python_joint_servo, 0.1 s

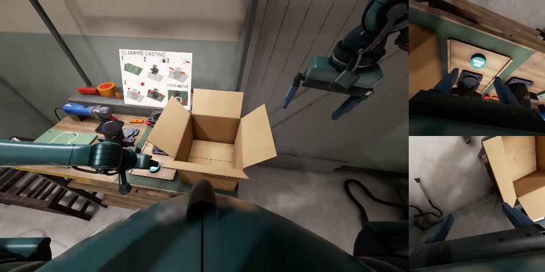R joints 108 65 -84 117 -83 104 -102, 403 -288 367, 15 -7 -99, 42 91 0, 110. L joints 93 62 -125 133 -140 60 -96, 385 229 120, 43 -3 -90, 8 100 0, 80. Torso joints 504. Base. Head -1 48. Camera 108 -1 590, 67 -1 -75, -1 -100 0
right.servo_j([1.878, 1.126, -1.472, 2.049, -1.440, 1.808, -1.785])
right.gripper.move(0.110)
left.servo_j([1.629, 1.076, -2.186, 2.325, -2.444, 1.054, -1.676])
left.gripper.move(0.080)
torso.move(0.504)
base.move(0.000, 0.000, 0.000)
head.move(-0.010, 0.841)

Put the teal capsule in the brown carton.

right.servo_j([1.878, 1.125, -1.472, 2.047, -1.441, 1.808, -1.786])
left.servo_j([1.592, 1.057, -2.189, 2.282, -2.474, 1.026, -1.667])
